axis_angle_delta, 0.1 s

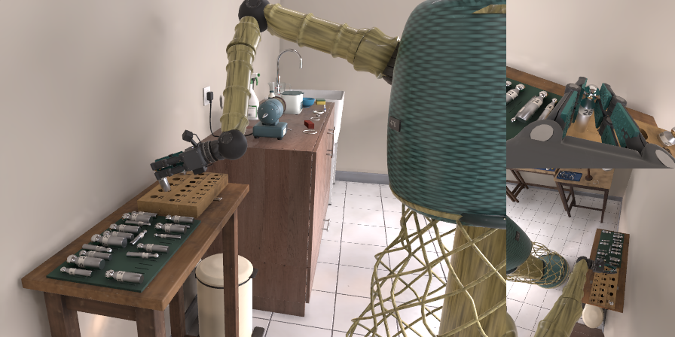R 793 -247 131, 91 -24 -35, -25 -97 1, 25. Camera 631 941 510, -9 -95 -31, -100 9 0

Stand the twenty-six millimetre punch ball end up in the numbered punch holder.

position: -0.6 -3.9 0.3; rotation: -0.28 -0.93 -0.22 9.2; gripper: 0.0
